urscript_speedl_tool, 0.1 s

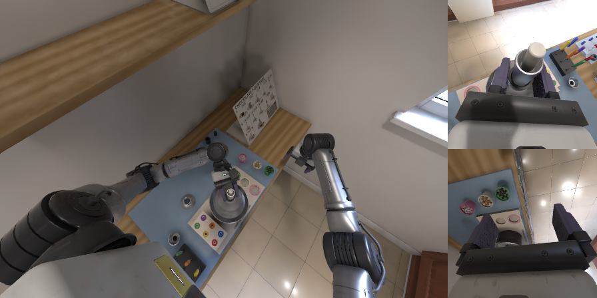R 335 632 266, 0 100 0, 77 0 -64, 94. L 24 589 111, 27 45 -85, -95 0 -30, 40. Base. Camera 1663, 0 88 47, 100 0 0

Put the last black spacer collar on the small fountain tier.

speedl(in_tool([0.000, 0.000, 0.000, 0.00, 0.00, 0.00]), a=5) # right
rq_move(0) # right
speedl(in_tool([0.000, 0.000, 0.000, 0.00, 0.00, 0.00]), a=5) # left
rq_move(101) # left
set_base([0.000, 0.000, 0.00])
